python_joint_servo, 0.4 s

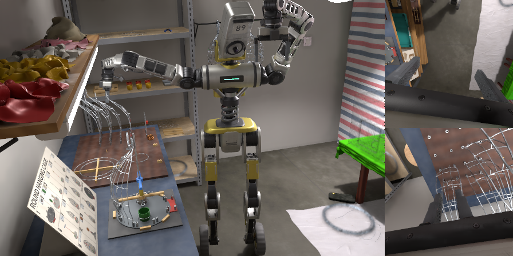R joints 150 62 53 77 -110 -74 -68, -112 -704 243, 3 -15 -99, 98 20 0, 27. L joints 158 20 -127 74 -30 105 -139, 379 135 531, 0 0 -100, 0 100 0, 110. Torso joints 483. Base. Camera 1698 -147 791, -92 -4 -38, -2 100 -6
right.servo_j([2.624, 1.082, 0.928, 1.337, -1.927, -1.293, -1.182])
right.gripper.move(0.027)
left.servo_j([2.765, 0.344, -2.218, 1.299, -0.523, 1.836, -2.426])
left.gripper.move(0.110)
torso.move(0.483)
base.move(0.000, 0.000, 0.000)

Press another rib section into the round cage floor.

right.servo_j([2.626, 1.121, 0.902, 1.270, -1.899, -1.322, -1.182])
left.servo_j([2.765, 0.343, -2.218, 1.297, -0.523, 1.836, -2.427])
